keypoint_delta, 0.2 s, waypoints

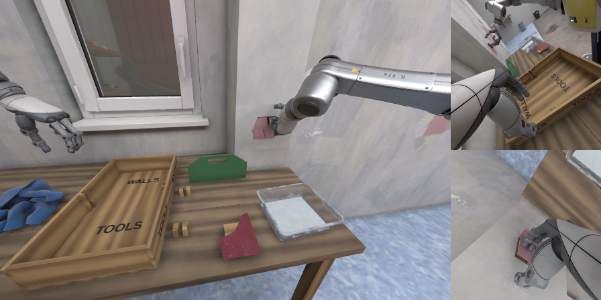R 200 147 586, -15 -4 99, 4 100 5, 54, tips 13 16 134, 26 85 135, 7 85 135, -11 43 71. L -483 191 391, 0 100 0, -99 0 -12, 56, tips 13 -15 134, 25 -87 136, 7 -87 135, -11 -43 71. Base. Camera 1236, 0 45 89, 100 0 0

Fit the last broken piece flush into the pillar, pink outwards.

R499501511499495500499504501t500500500m500500500r500500500 L500500500505500501496500500t500501500m500501500r500500500 B500500500
